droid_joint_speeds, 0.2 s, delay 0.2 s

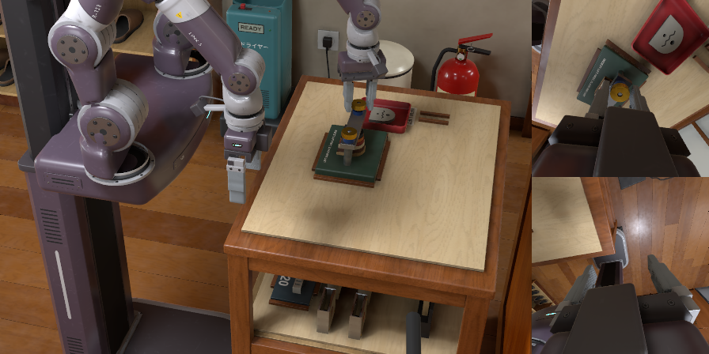R joints -3 -13 29 125 0 40 3, 299 -175 194, -1 0 -100, 0 -100 0, 94. L joints 10 19 30 94 1 37 103, 439 252 115, -1 -1 -100, 92 39 -1, 38. Torso joints 683. Base. Camera 659 -1408 1162, -20 77 -60, 97 25 -1

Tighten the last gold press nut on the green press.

[0.00, 0.00, 0.00, 0.00, 0.00, 0.00, 0.00, 0.00, -0.01, 0.02, 0.00, -0.02, -0.02, 0.02, -0.83, 0.75, 0.000, 0.000, 0.000, 0.00]
